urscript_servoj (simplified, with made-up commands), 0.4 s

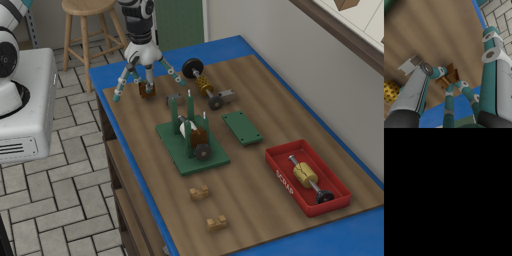R joints -57 54 94 0 33 -47, 367 470 53, 0 0 -100, -23 97 0, 17, tips 0 -17 145, 99 -32 140, 6 15 144, -7 15 145, -99 -32 141. Torso joints 780. Base. Camera 362 -1067 986, 7 81 -58, 99 -12 -6
servoj([-0.9906, 0.9358, 1.6352, 0.0056, 0.5681, -0.8144])
rq_move(228)
set_thumb([0.000, -0.017, 0.145])
set_index([0.099, -0.032, 0.140])
set_middle([0.006, 0.015, 0.144])
set_ring([-0.007, 0.015, 0.145])
set_little([-0.099, -0.032, 0.141])
set_torso([0.780])
set_base([0.000, 0.000, 0.0000])

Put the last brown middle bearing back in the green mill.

servoj([-0.9057, 0.7644, 1.7859, 0.0057, 0.5902, -0.8907])
rq_move(218)
set_thumb([0.000, 0.022, 0.110])
set_index([0.091, -0.029, 0.145])
set_middle([-0.006, -0.017, 0.118])
set_ring([0.006, -0.017, 0.118])
set_little([-0.100, -0.032, 0.140])
set_base([0.000, 0.000, 0.0002])
